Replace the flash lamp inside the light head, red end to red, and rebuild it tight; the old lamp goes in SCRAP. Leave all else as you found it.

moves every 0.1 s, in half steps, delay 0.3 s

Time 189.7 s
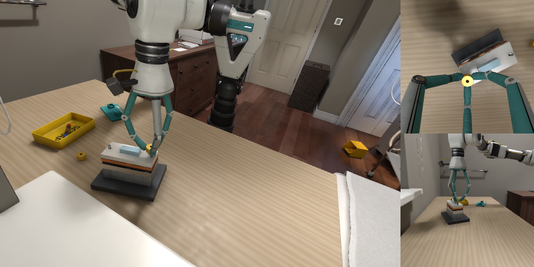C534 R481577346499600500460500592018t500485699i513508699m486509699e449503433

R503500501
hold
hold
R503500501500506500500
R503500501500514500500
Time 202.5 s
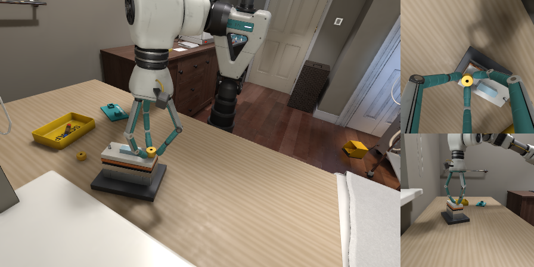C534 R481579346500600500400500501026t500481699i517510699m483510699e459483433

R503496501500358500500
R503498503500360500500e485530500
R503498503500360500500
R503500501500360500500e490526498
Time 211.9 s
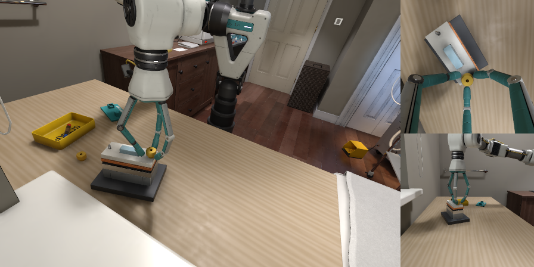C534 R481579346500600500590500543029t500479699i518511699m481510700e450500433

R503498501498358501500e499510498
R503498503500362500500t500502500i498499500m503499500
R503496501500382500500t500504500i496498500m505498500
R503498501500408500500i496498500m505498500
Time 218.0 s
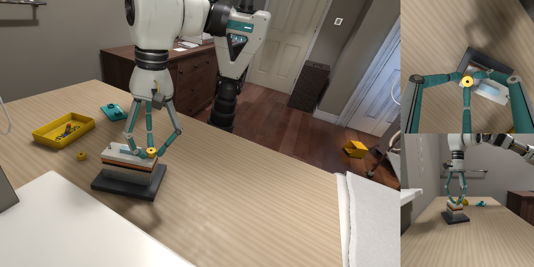C534 R481579346500600500401500510026t500481699i517510700m483509699e459483433

R503498501500358500500
R503498501500358500500e488530497
R501498502500360500500
R503498501500358500500
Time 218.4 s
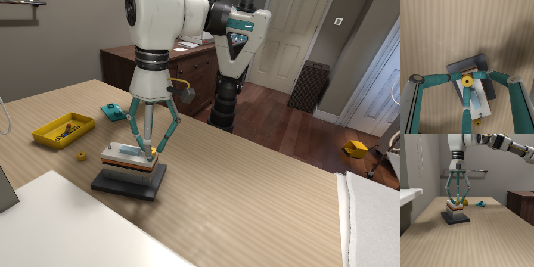C534 R481579346500600500422500437026t500481699i518510700m482509699e456488433

R503496501500358500500m499500500e491524499
R501496502500358500500
R501498502500360500500
R503498501500360500500e495524498
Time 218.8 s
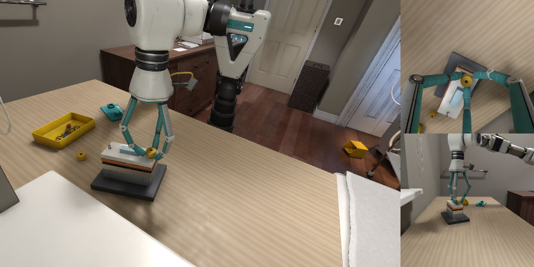C534 R481579346500600500489500401027t500481699i518510700m483509699e453492433

R503498501500358500500
R503496501498358501500e495520498
R503498501498358501500t500501500
R503498501500358500500e497518499
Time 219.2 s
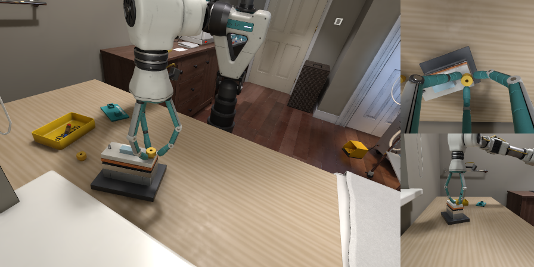C534 R481579346500600500562500422027t500481699i518510700m482509699e451495433

R503498503500358500500
R503496503500358500500
R503496503498358501500e497518497
R503498501498358501500
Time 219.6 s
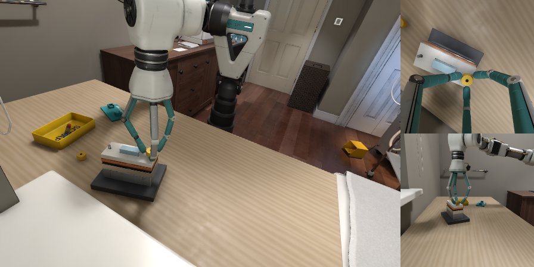C534 R481579346500600500599500489027t500481699i518510700m482509699e450498433

R503498501500362500500t500501501i497498500m503500500e501516497
R503498501501384502500t500503501i496497500m504499500
R503498501500408500500t500504500i496497500m504499500
R503498501498438501500t500501500i500499500m504498500
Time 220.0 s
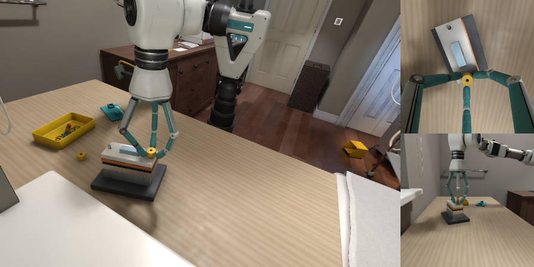C534 R481579346500600500578500562027t500481699i517510700m482509699e449501433

R503498501500462500500m504498500
R503498501500484500500t500505498i493495497m505497498
R503498501500504500500t500512496i484490494m513493495
R503498501500530500500t500515495i480488492m516491493e506494498
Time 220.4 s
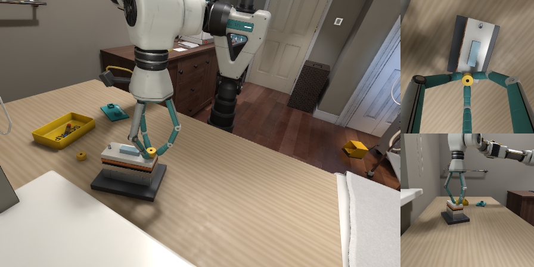C534 R481579346500600500539500592022t500482700i516510700m485508700e449503433

R503498501500554500500m516492494
R503496501500584500500i482488493
R503498503500606500500e504492498
R503498503500622500500i480490493m514490494
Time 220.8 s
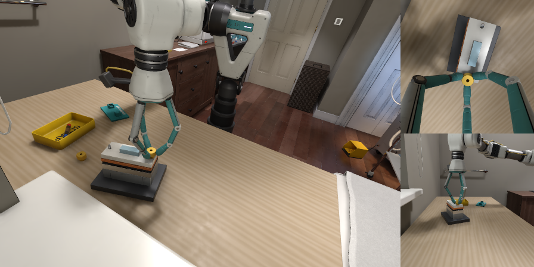C534 R481579346500600500543500590019t500484699i514509700m487507699e449503433

R503496503501628502500
R503496503501630502500e508488499
R503498503500632500500
R503498503500632500500t500516495i478490492m517489493e508484499
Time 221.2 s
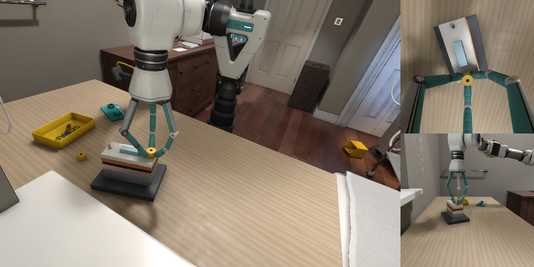C534 R481579346500600500585500552019t500484699i515508700m488508699e449501433

R503498503500630500500t500517494i477489491m518488492
R505496502500622500500t500519494i475488490m521487491
R505496502500612500500t500519493i475486489m522487490
R505496502500594500500i475487489e510492493
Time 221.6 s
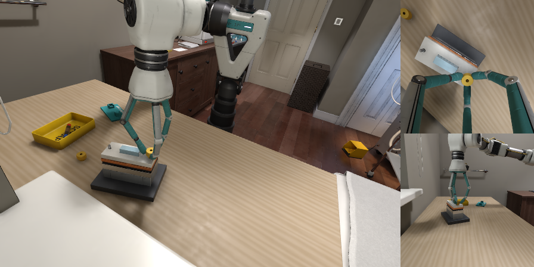C534 R481579346500600500598500483019t500484699i514508699m487507699e450499433

R504498500500576500500m523487490
R504496500500550500500
hold
hold
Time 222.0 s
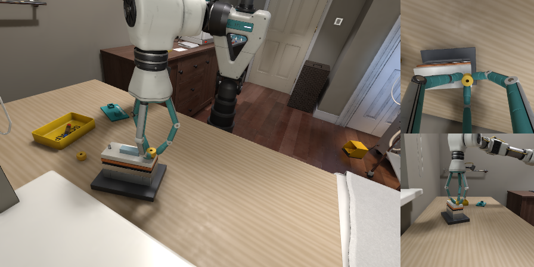C534 R481579346500600500571500430018t500484699i514508699m487507699e451497433

hold
hold
hold
R505496502500520500500t500517494i477488490m520488491
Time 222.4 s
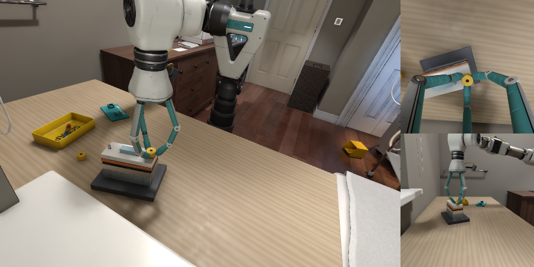C534 R481579346500600500559500419018t500484699i514508699m487507699e451496433

R505496502500542500500t500515495i479489492m518489492
R505496502500570500500i480490492m517489492e509490496
R504496500500592500500t500514496i481490493m517490493
R506496500500608500500t500513496i482491493m516490493
R504498500500614500500
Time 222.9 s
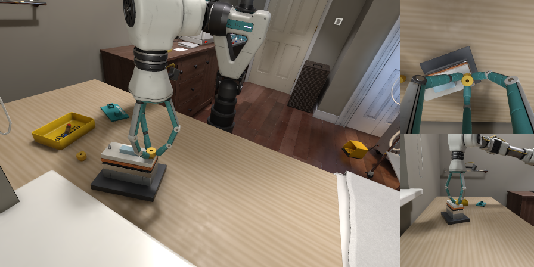C534 R481579346500600500551500414019t500484699i514508699m487507699e451495433

R504498500500618500500t500513496i483491493e512486497
R504496500500618500500
R504496500498618501500t500512496i483492494m515491494
R504496500500618500500e512486497
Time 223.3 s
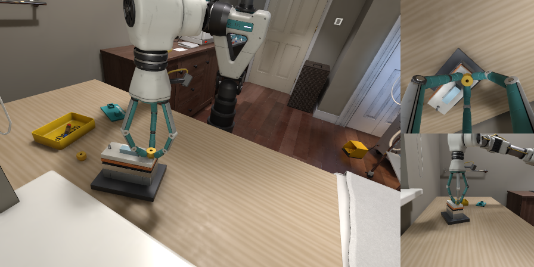C534 R481579346500600500499500400019t500484699i514508699m486507699e452493433

R504496500500618500500m514489494
R504498500500620500500i482494494e518480497
R504496500500620500500
R504496500500616500500
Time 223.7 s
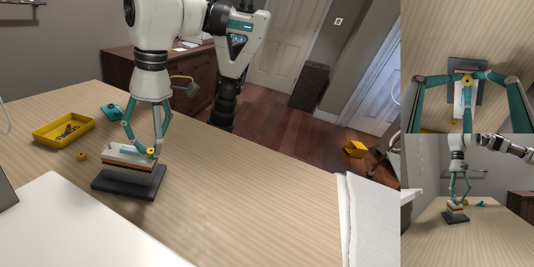C534 R481579346500600500439500421019t500484699i515507699m487509699e454490433

R504498500500602500500
R504498498501582502500t500511497i481495494m513486494
R504496498499554503500
Ri480497494m512484494e510496493
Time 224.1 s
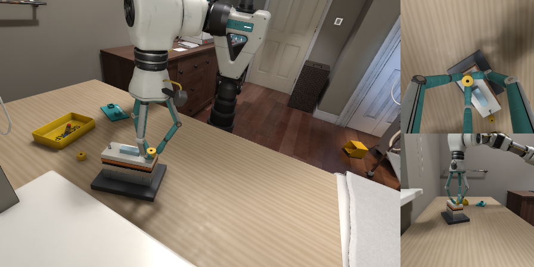C534 R481579346501600500403501475019t500485699i515507700m487509699e456486433

hold
R503498501500504500500
Ri480498494m511483494
hold
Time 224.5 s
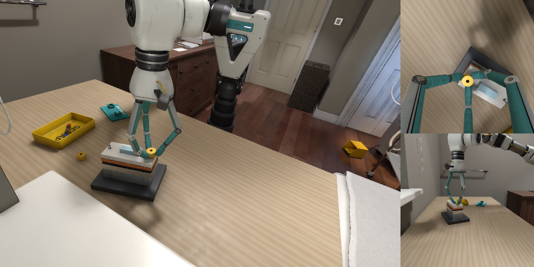C534 R481579346500600500401500511019t500485699i515507700m487510699e458485433

Rt500505498i490499497m506491497
R503498501500498500500t500501500i500499500m500501500
R503498501500490500500t500499500i501500500
R503498501500480500500t500498500i501501500m499500500
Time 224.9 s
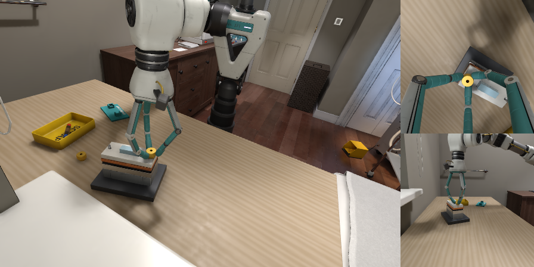C534 R481579346500600500401500512019t500485699i514507700m487510699e458484433

R503498501500472500500t500498500i501501500m498500500
R503498501500466500500t500497500i502501500m498500500
R503498501500468500500t500503501i494498500m499497500
R503498501500476500500i494498500m499498500
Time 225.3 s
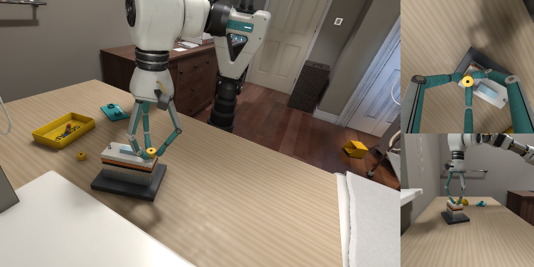C534 R481579346500600500400500508023t500483699i516508700m486512700e458485433

Rt500504500
Rt500504499i494497498m505497499
Rt500511496i485491494m515491495
Rt500518493i475485488m524486490
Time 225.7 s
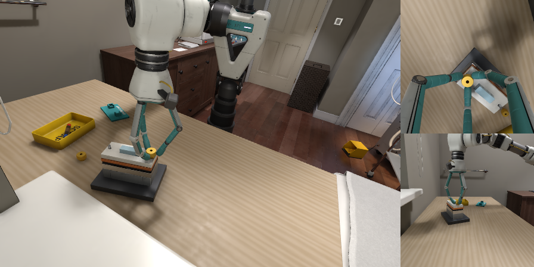C534 R481579346500600500400500491022t500484700i515508700m483510700e457486433

R502496504500502500500t500514494i480488491m518489492
R502496504498506501500t500514495m518490493
R502496504498514501500
R503496503500528500500t500515495i479487491m519490493e508494494
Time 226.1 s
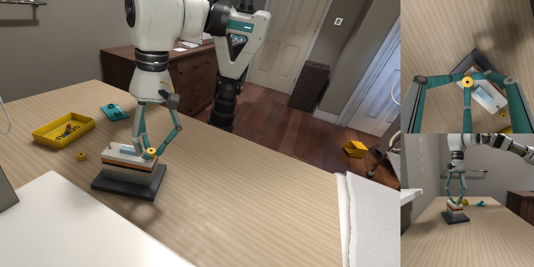C534 R481579346500600500401500488019t500486699i513508700m485509699e457486433

R503496501500538500500t500517494i476486489m521488491
R503496501500544500500t500519493i473485488m523486490
R503496501500540500500t500517494i475488489m520486491
R501496502500534500500t500513496i478491492m515487494
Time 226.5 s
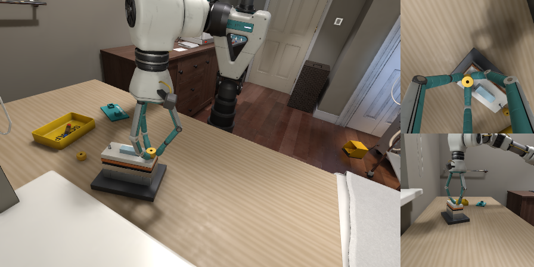C534 R481579346500600500400500498019t500485699i514506700m486510699e457486433

R503496501500524500500t500515495i475491490m516485493
Rt500518494i472491489m518482492
Rt500520493i469490487m520480490
Ri469491487
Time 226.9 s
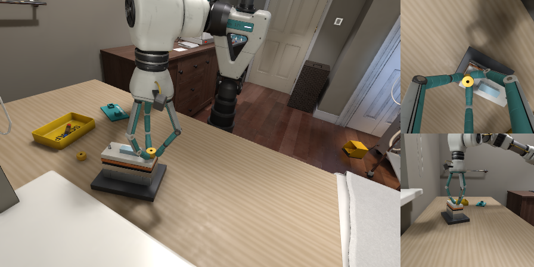C534 R481579346500600500402500519019t500485699i515504700m488512699e458484433

Rm520478489
Ri470492488
Rt500515495i478493492m516485493
Rt500505499i492498498m505494498
Rt500499500i501500500m499500500
Rt500499500i501501500m499500500
Rt500498500m498501500
Rt500498500i501501500m498501500
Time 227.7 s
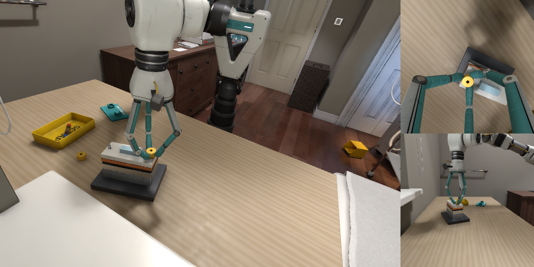C534 R481579346500600500403500523021t500484699i516504700m487513699e458484433

Rt500495500i505504499m495502500
Rt500495500i504506499m495500500
Rt500496500m496498500
Ri500503500
R501496502m499498500
R501486502
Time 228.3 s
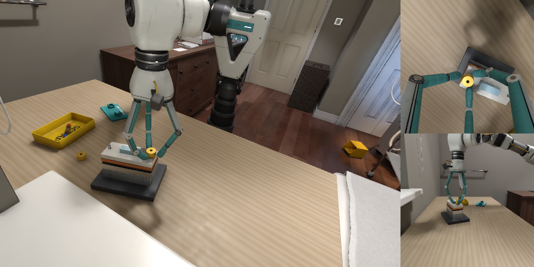C534 R481579346500600500403500523032t500479699i521509699m482515699e458484433

R501474502i499500500m501499500
R495452504500496500500t500504499i494497498m506496498
R484436509500490500500t500501500i499500500m501499500e496478510
R459438515500468500500t500505499i494496499m506496499e478482520
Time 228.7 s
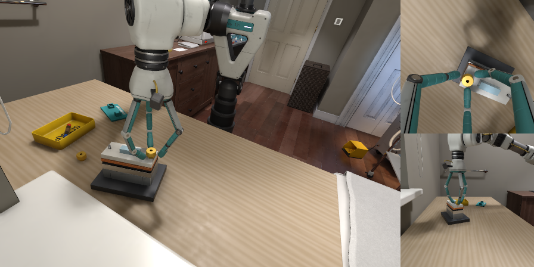C534 R481578346500600500403500523034t500477699i521511699m480512699e458484433

R432454524500442500500t500498501i502501501m497502501e458492529
R415476530500412500500
R403492532500390500500
R402504535500378500500e430532536
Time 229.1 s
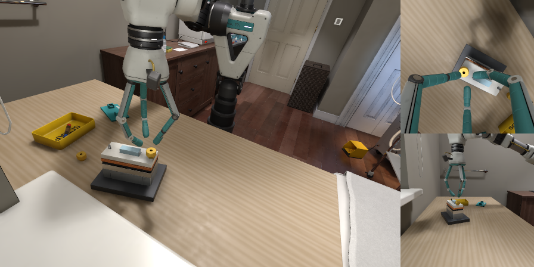C534 R477570347500600500401500513024t500481699i516509698m484509699e457480435

R401512533498372501500
R404520534499368503500
R406526533501368502500e442544533
R407532533501368502500e448546531
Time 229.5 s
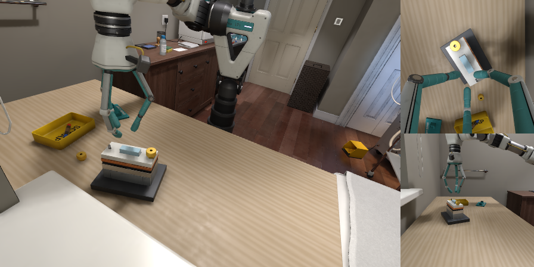C534 R461569352501600500410501456032t500478700i519511699m480511699e446482441

R409540532500368500500e452548529
R415548530500368500500e457548527
R418558528500368500500
R432566524501372502500
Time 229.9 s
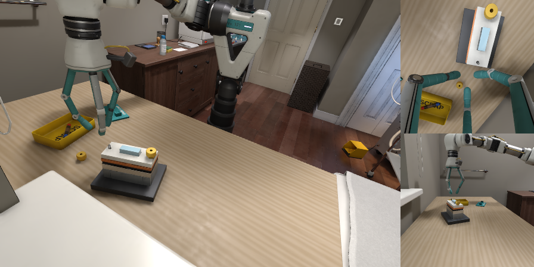C534 R446573356500600500463500407032t500478700i519511699m480511699e436488447

R444570522501380502500
R463562516499402503500e483546505
R480548509498428501500e491534499
R493528505498456501500
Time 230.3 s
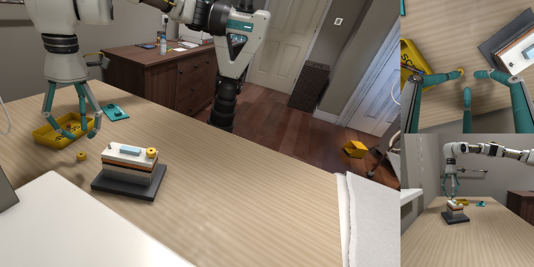C534 R433583360500600500533500406032t500478700i519511699m480511699e429496452

hold
hold
R503498501
hold
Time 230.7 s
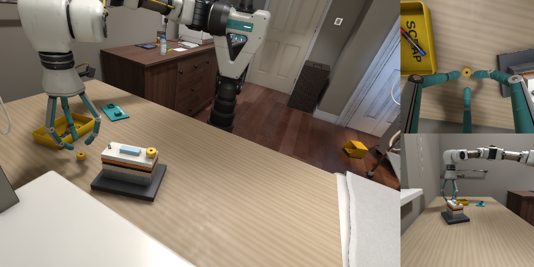C534 R429591361500600500567500425032t500478700i519511699m480511699e426502453

hold
R503508501
R503520503
R503540503
R503552503
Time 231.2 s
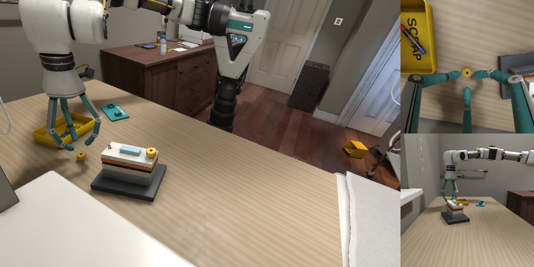C534 R428591361500600500568500427032t500478700i519511699m480511699e426502453

R503552503502502499500
R503540501t500503500i498499500m502499500
R503524501t500505500i496498500m504498500
R503510501t500505500m504498500
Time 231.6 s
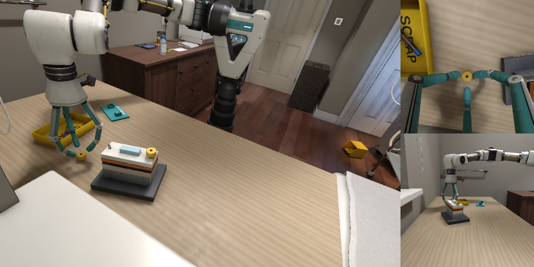C534 R429598362500600500568500427032t500478700i519511699m480511699e426505453

Rt500505500i496498500m504498500
Rt500505500i497498500m504498500
Rt500501500i500500501m500499500
Rt500507497i491495497m509494497
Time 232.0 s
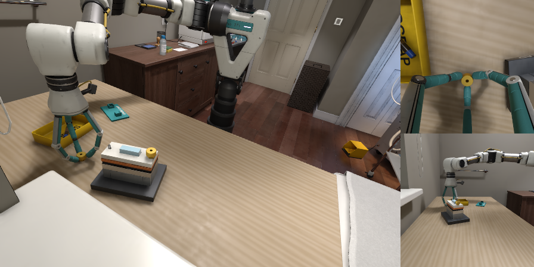C534 R429602362500600501568500426023t500482700i516509699m484510699e426508452

Rt500514494i481489492m518489492
Rt500519492i475486488m524485489
Rt500518493i476486489
Ri477486490m523486490
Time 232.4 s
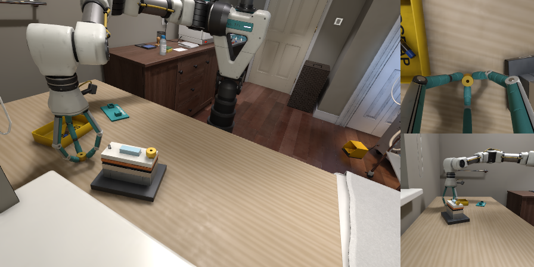C534 R429602362500600501568500426020t500485699i514509699m485509699e426508452

R503492501498492501500t500517494
R503482501498482501500e502490499
R504466500500458500500
R508446499500432500500
